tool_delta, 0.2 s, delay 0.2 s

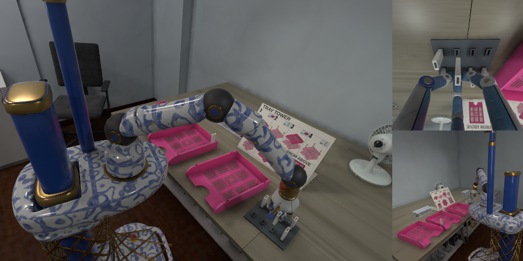R 395 714 531, 19 97 17, -23 -12 97, 6, tips 0 -12 146, 11 7 146, -7 4 146. Base. Camera 822, 5 56 83, 100 -10 0

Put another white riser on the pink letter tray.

R510581463500500502494t500504498i495495497m504498498 B500500500
